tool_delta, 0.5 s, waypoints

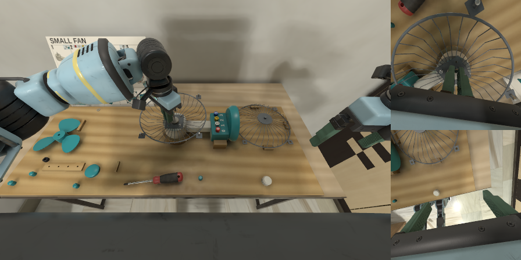R 351 290 172, 0 100 1, 100 0 -3, 110. L -96 378 321, 0 100 0, -71 0 70, 8. Base. Head 0 55. Camera 516, 0 82 58, 100 0 0

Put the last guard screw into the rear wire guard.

L509500509500500500493 B500500500
